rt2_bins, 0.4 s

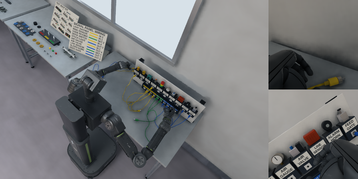R 506 -401 210, 55 79 -26, 82 -57 1, 14, tips 14 21 91, 14 59 92, 5 36 63, -8 34 55, -18 32 50. L 748 214 24, 45 -37 -81, -63 -78 0, 14, tips 14 -21 90, 14 -58 91, 5 -37 62, -9 -33 56, -18 -33 50. Base. Camera -326 -577 1390, 51 33 -79, 66 -74 13

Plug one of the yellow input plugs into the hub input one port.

0 128 128 128 128 128 128 210 128 128 128 128 128 128 128 128 128 128 128 128 128 128 128 149 112 117 135 122 100 211 128 128 128 128 128 128 128 128 128 128 128 128 128 128 128 128 128 128
